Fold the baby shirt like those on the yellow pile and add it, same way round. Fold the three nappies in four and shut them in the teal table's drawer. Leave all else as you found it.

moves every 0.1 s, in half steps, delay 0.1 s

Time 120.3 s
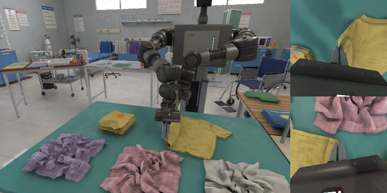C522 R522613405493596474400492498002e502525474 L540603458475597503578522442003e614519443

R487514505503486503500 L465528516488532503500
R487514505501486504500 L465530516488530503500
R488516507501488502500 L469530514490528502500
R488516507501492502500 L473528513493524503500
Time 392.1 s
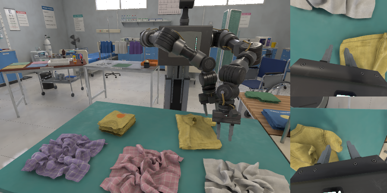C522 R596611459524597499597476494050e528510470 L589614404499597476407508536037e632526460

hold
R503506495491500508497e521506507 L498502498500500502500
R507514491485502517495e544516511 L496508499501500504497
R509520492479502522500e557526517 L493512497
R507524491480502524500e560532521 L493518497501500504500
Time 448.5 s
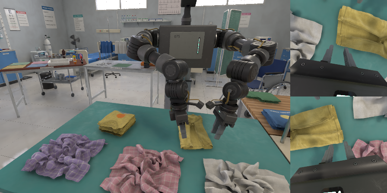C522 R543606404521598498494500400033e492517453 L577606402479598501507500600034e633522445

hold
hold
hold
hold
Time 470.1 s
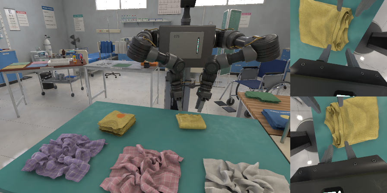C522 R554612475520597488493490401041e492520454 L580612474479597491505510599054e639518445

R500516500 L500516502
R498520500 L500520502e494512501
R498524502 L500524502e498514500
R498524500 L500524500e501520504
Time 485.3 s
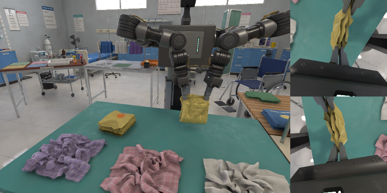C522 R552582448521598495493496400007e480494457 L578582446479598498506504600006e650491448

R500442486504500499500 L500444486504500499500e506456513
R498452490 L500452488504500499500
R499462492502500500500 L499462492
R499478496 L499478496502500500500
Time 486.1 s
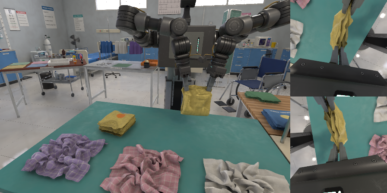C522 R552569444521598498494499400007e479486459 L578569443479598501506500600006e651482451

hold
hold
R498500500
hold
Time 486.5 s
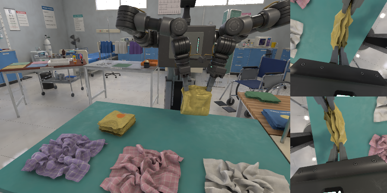C522 R552569444521598498494499400007e479486459 L578569443479598501506500600006e651482451

hold
hold
hold
hold
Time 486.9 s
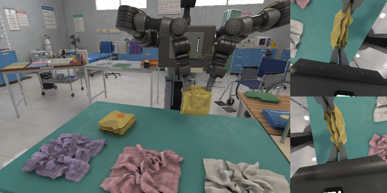C522 R552569444521598498494499400007e479486459 L578569443479598501506500600006e651482451

B500500496
B500500486
B500500471
R496500501 L496500501 B500500457
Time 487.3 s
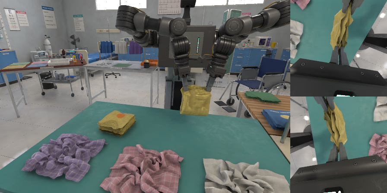C522 R551569445521598498493499400007e478486460 L577569443479598501507500600006e650482450

B500500445
R494500501 B500500436
L498498501 B500500428
B500500423
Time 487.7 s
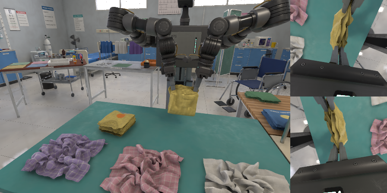C522 R533569448520598495478499402007e464486475 L559569443480598504522500598006e632482439

L498498501500502500500 B500500421
R498498501500502500500 B500500420
L499500503 B500500423
B500500428
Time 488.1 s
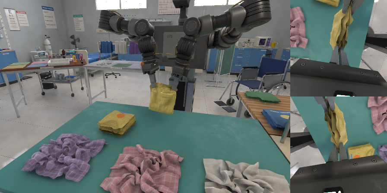C522 R509569459519598491457500410007e447486500 L533569448481598509543500590006e604482428

R501500502 B500500437
B500500446
R504500499 L504500499 B500500457
L503500497 B500500471
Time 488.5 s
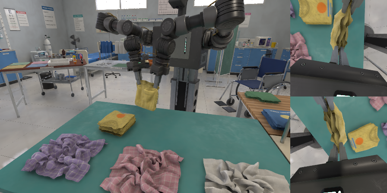C522 R491569472517598487440500420007e438486524 L512569457483598512559500580006e578482424

B500500485
R503500497 L506500497500500500500 B506500495
B519500500
L501500496 B534500501
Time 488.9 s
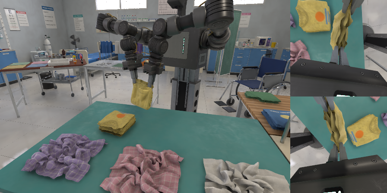C522 R486569477516598486436499423007e436487531 L506569460484598513564500577006e570482423

B542500500
B538500500
B524500499
R509494508500498500500
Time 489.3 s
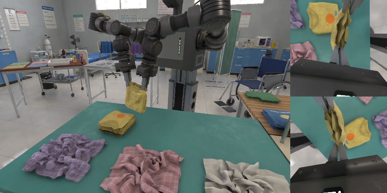C522 R476570464516598487436500423007e427486519 L496569447484598514564500577006e561482412

hold
R517490520
hold
hold
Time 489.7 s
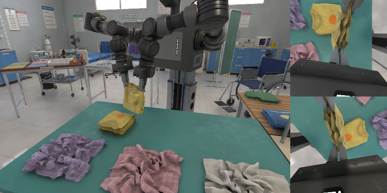C522 R475569463516598487437500423007e425486518 L496569446484598513564500577006e560481410

hold
hold
hold
hold
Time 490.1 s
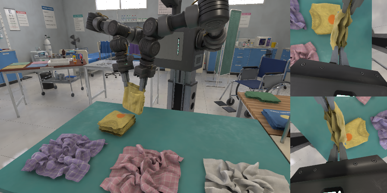C522 R475569462517598487437501423007e425487518 L495570445484598514564500577006e559482410

hold
hold
hold
hold
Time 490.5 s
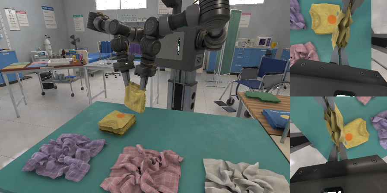C522 R476568463516598486437500423007e425486518 L496568447484598513564501577006e559482410

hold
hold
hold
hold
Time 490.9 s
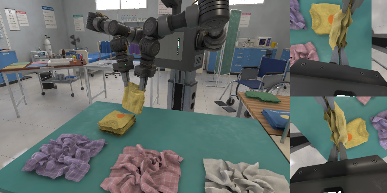C522 R475569463516598487437500423007e425486518 L496569446484598513564500577006e559482410

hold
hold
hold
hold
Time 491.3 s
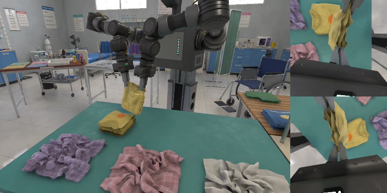C522 R475569463516598487437500423007e425486518 L496569446484598513564500577006e559482410

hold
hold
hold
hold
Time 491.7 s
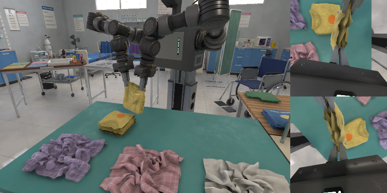C522 R475569463516598487437500423007e425486518 L496569446484598513564500577006e559482410

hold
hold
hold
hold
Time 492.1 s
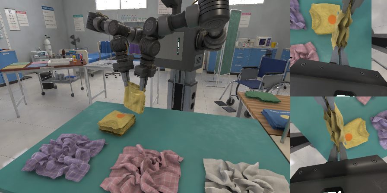C522 R475569463516598487437500423007e425486518 L496569446484598513564500577006e559482410

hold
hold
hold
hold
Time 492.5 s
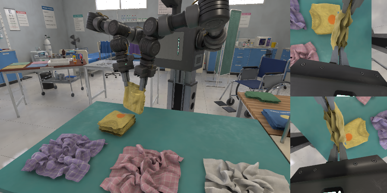C522 R475569463516598487437500423007e425486518 L496569446484598513564500577006e559482410

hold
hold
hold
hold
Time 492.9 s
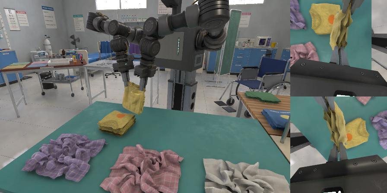C522 R475569463516598487437500423007e425486518 L496569446484598513564500577006e559482410

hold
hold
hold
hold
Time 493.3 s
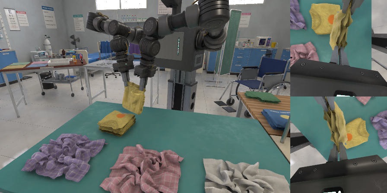C522 R475569463516598487437500423007e425486518 L496569446484598513564500577006e559482410

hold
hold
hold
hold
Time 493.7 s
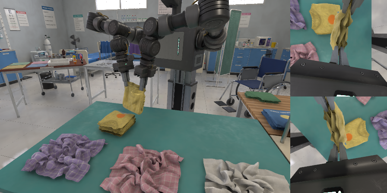C522 R475569463516598487437500423007e425486518 L496569446484598513564500577006e559482410

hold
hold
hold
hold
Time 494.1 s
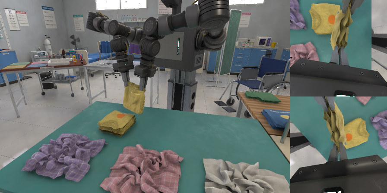C522 R475569463516598487437500423007e425486518 L496569446484598513564500577006e559482410

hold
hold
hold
L499500501
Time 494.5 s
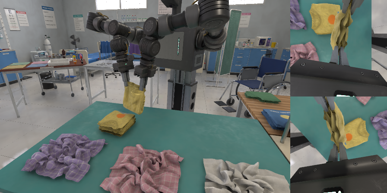C522 R475569463516598487437500423007e425486518 L496569446484598513564500577006e559482410

R493500501504498499500 L494502503503498497500
R486502503507494496500 L489502509507496496500
R475506506511490494500 L480504511511494494500
R468508507514486491500 L473506516514492491500
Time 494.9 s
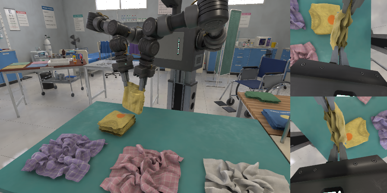C522 R474569463517598489438502422007e425487518 L495569447485598515563498578006e558483411

R462508507515484490500 L470510519515488490500
R460510509517484489500 L468510521518488490500
R459510510518484490500 L468510521518488490500
R460510509518484490500 L466508520520488489500
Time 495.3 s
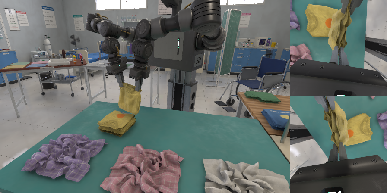C522 R468570465524597500446514417007e424488518 L490571450489597523557487581006e553486412

R462508507517484489500 L470508519517488489500
R466508506515486490500 L473508516515490490500
R473506507511490491500 L480506514511492491500
R482504504508492494500 L485504510508494494500
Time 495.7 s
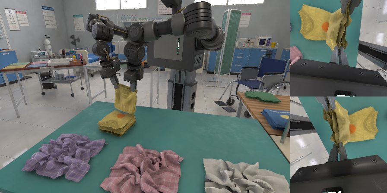C522 R460572466530594514456527414007e426489516 L484572453494594533549474583005e547491414

L492502506504496496500
hold
L501500501
hold
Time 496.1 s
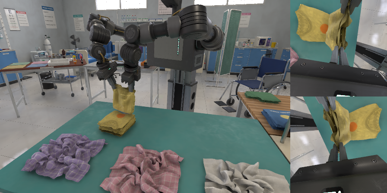C522 R458573467532593518460531414007e428489514 L481573455496593536546469584005e544492416

hold
hold
hold
hold
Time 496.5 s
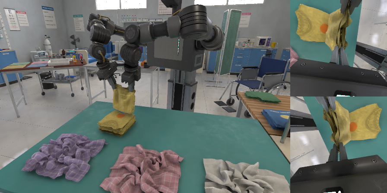C522 R458573467532593518460531414007e428489514 L482573455496593536546469584005e544492416

R501500501
hold
hold
hold
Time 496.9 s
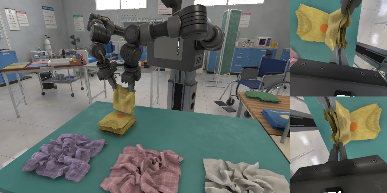C522 R458573467532593518460531414007e427489514 L482573455496593536546469584005e544492416

hold
hold
R500498500 L500498500
Re504500501 Le504500501
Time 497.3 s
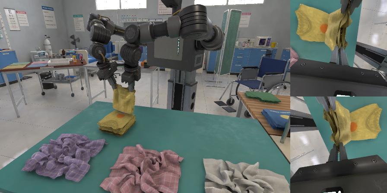C522 R458573467532593518460531414007e427489514 L482573455496593536546469584005e544492416

Re506504503 Le506504503
Re507510504 Le507510504
Re507512504 Le507512504
Re507514504 Le507514504
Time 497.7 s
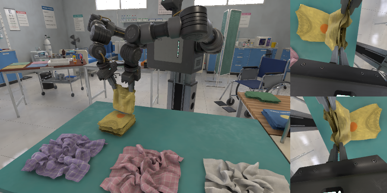C522 R458573467532593518460531414007e428490514 L481573455496593536546470584005e545493416

Re507514504 Le507514504
Re509514503 Le506516506
Re509514503 Le506516506
R500500500e509512503 Le506514506
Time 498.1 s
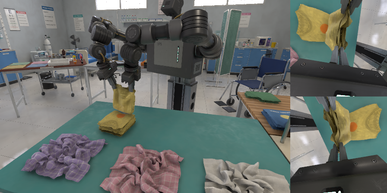C522 R458573467532593518460531414007e429493515 L481573455495593536546470584005e546496417

Re507508501 Le504510504
L500500500
hold
hold
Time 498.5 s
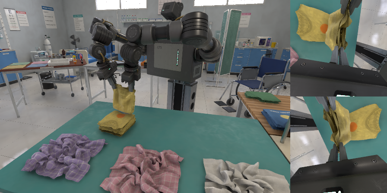C522 R458573466532593518460531414007e431494516 L481573455496593536546470584005e547498418

hold
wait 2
R503504506 L506504506
R506510511e494500509 L507510510
R507514516e490500513 L510514515
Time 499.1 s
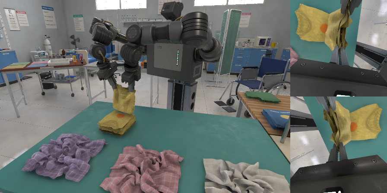C522 R459573467532593518460531414007e430494516 L482573455496593536546470584005e546498418

R506516517e490500513 L509516517
R506518514e490504510 L509516514
R506520511 L506518511503500500500
R501518504 L503518503
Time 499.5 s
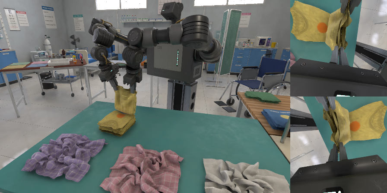C522 R460576470532593518460531414007e429495518 L483576458496593536546470584005e547500417

R499516499500500497500 L500518497
R496516493 L497518492501500501500
R494516489500500497500 L494516489
R491514483499500499500 L491514483503500503500
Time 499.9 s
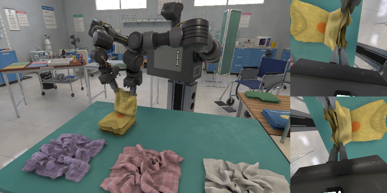C522 R459580469533593518460531414007e428497518 L483580457495593537546469583005e547503416

R489512477 L490512479
R486512472496500499500 L487512470506500500500
R483512466 L484512465507500499500
R480512463 L481512462507500499500
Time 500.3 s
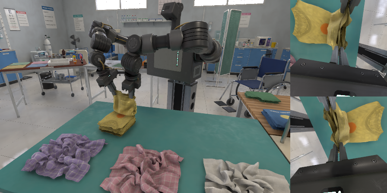C522 R457582465534593516460530413007e429499516 L481582453494592540546467583005e547505415

R481514462 L480514463507500499500
R481518462497500500500 L483518463
R483520463 L483522463506500497500
R480524463 L483524463506500497500
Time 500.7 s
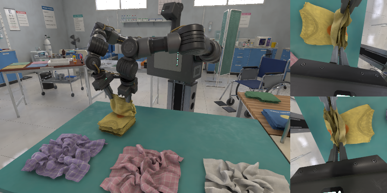C522 R454585458535593515461529413007e433501510 L478585446495590543546464581005e544507416

R483524463499500501500 L481524465506502497500
R483524469 L484522468504502499500
R488518475497500503500 L490518476
R493510487 L494510486501500499500
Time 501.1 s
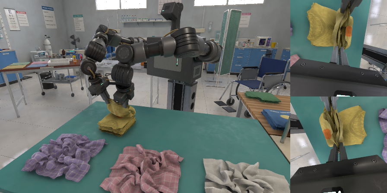C522 R450589451534593515460528413007e439505504 L474589439497589546546460579005e539510419

hold
hold
L501500501
hold
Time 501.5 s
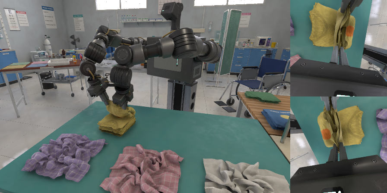C522 R450590450534593514460527412007e440507502 L474590438497589546546460579005e537511421

hold
hold
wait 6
R497506494 L497506494501500499500
R494514486 L494514486504500499500
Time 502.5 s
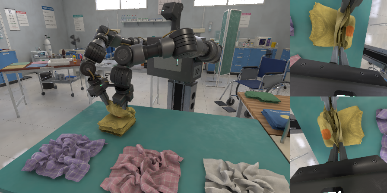C522 R450590450534593514460527412007e440507502 L474590438497589546546460579005e537511420

R490524479 L489524477
R488530475 L487530473504502499500
R488532475 L487532473503502497500
R489532477 L490532476503500497500
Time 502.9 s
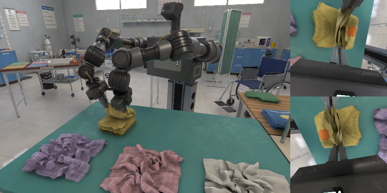C522 R448594447534593514460527412007e444510499 L472594435498588548545458578005e533514423

R490532482 L491532480
R493534484 L494532483
R496534487 L496532487
R494532489 L497532489
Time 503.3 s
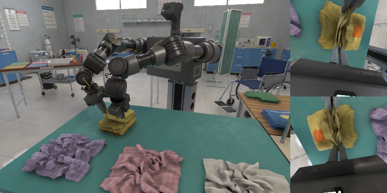C522 R447600443534593514460527412007e449517494 L470600431499587549545456578005e528519427

R497526492 L497526492
R499520493 L499520496
L500512497
hold
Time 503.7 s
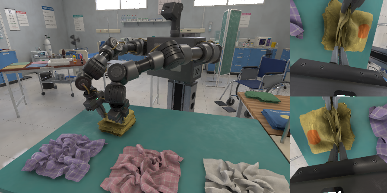C522 R446605441534593514460527412007e452522492 L469605429499587549545456578005e526524429

hold
hold
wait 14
R500500500500500500496
R499500499499502501507 L500498500499500501510
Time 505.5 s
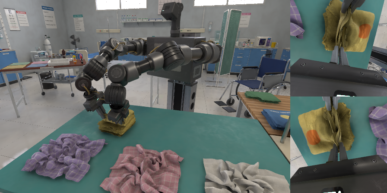C522 R446606441534593514460527412007e452523492 L469606429499587549545457578005e526524429

R499500499496502501500 L500498497496500501507
R497498497494502503517 L499496496494500503517
R497494497493500504500 L497496494492500503500
R497492494493500504507 L497494494489498506518
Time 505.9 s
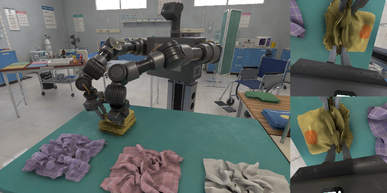C522 R446606441533594511459525412023e450522493 L469606428498588547545459579012e527523428

R497490492490500504500 L497494492486498506500
R496490490490502504505 L497490492486498509505
R496488493490502504500 L497488494484498507500
R496486499492502506504 L500484497484498507504
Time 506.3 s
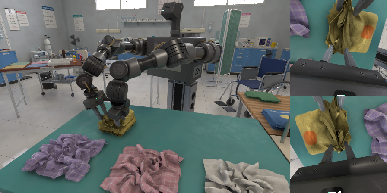C522 R445604439530595506458519411035e446520495 L469605427494591540546467582035e530521425

R497482500492500506500 L501480499486498506500
R496476501492500506500 L503476497487498507500
R496474501492500503500 L504474496489498506500e528466483
R494474503492502503500 L507474496489498506500e528470483
